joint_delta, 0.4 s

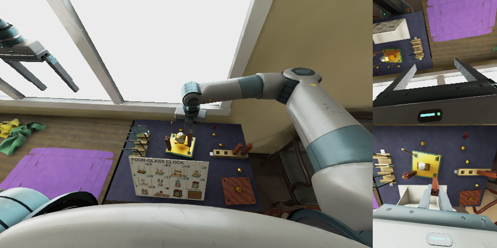R joints 82 16 -96 115 -101 86 -72, 468 10 1081, 0 0 -100, -14 -99 0, 22. L joints 131 75 -119 99 101 -98 22, 510 554 1307, 0 0 -100, 0 100 0, 128. Torso joints 919. Base. Camera 129 8 1634, 58 4 -81, 7 -100 0

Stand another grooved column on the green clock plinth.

R438496455463422460486478 B500500500
